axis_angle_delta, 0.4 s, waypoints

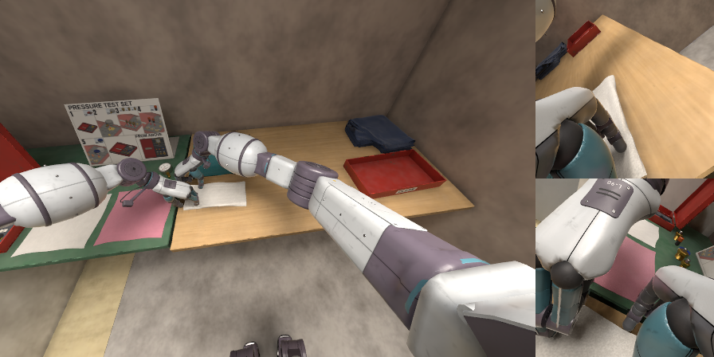R 705 277 25, -9 1 -100, 0 100 1, 26, tips 21 26 153, 22 91 155, 9 54 93. L 612 284 23, 10 -2 -100, -1 100 -2, 26, tips 21 -26 153, 22 -90 154, 9 -54 93. Base. Camera 154 -9 699, 64 -7 -77, -12 -99 0

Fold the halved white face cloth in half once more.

right position: 0.1 0.0 0.3; rotation: 0.69 0.68 -0.25 0.1; gripper: 2.6; thumb: 0.0 0.0 0.0; index: 0.0 0.0 0.0; middle: 0.0 0.0 0.0
left position: 0.0 0.0 0.0; rotation: 0.89 0.38 -0.23 0.3; thumb: 0.0 0.0 0.0; index: 0.0 0.0 0.0; middle: 0.0 0.0 0.0
base: 0.0 0.0 0.0
